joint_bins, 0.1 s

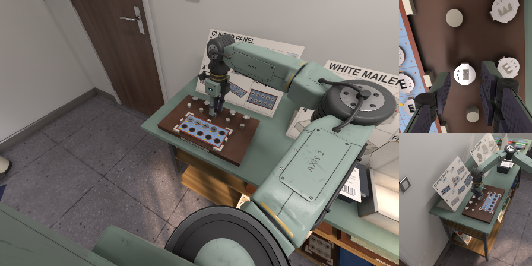R joints 33 107 -90 95 -73 89 -8, 731 145 68, 0 0 -100, 94 -34 0, 34. Torso joints 592. Base. Camera 228 27 517, 60 23 -77, 35 -94 0

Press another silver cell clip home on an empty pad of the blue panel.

128 127 127 128 127 127 128 72 128 128 128 128
